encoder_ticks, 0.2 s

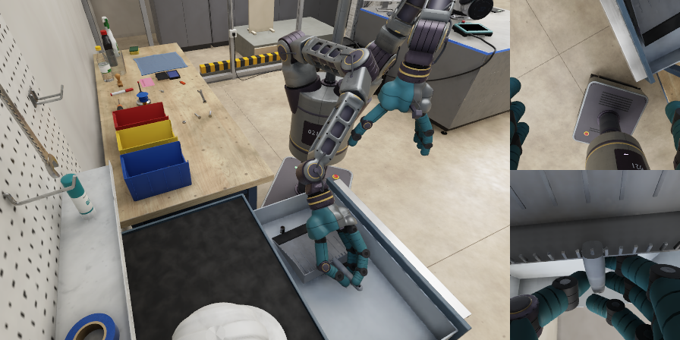R joints -50 93 -68 75 -55 -52 -3, 938 262 878, 51 55 -66, -70 71 6, 16, tips 0 -20 231, 37 10 233, 0 24 234, -37 -2 229. L joints -19 8 -21 114 -20 59 116, 539 290 1136, 0 0 -100, 29 -96 0, 202, tips 0 120 232, 37 -117 234, 0 -117 234, -37 -117 234. Torso joints 92. Camera 1485 149 1741, -70 -26 -66, -35 94 0
1482,3105,1278,2897,1417,1460,2013,16,0,-20,231,37,10,233,0,24,234,-37,-2,229,1827,2143,1808,3351,1819,2717,3368,202,0,120,232,37,-117,234,0,-117,234,-37,-117,234,92

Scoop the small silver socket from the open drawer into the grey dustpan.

1474,3096,1278,2929,1400,1444,2007,0,0,-1,222,37,2,229,0,1,225,-37,-1,229,1826,2142,1808,3352,1818,2716,3369,202,0,120,232,37,-117,234,0,-117,234,-37,-117,234,92
